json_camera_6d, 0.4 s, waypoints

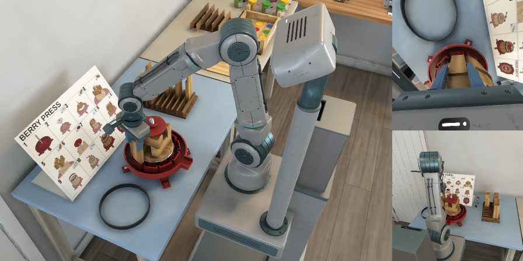R -208 44 1266, -8 63 78, -73 -56 38, 39. Base. Camera 1146, 0 -68 -73
{"arm": {"position": [-0.208, 0.044, 1.266], "rotation": [-0.677, 0.539, -0.501, -0.732, -0.565, 0.382], "gripper": 0.039}, "base": [0.000, 0.000, 0.000]}

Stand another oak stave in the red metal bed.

{"arm": {"position": [-0.211, 0.046, 1.273], "rotation": [-0.677, 0.535, -0.505, -0.735, -0.526, 0.428], "gripper": 0.029}, "base": [0.000, 0.000, 0.000]}
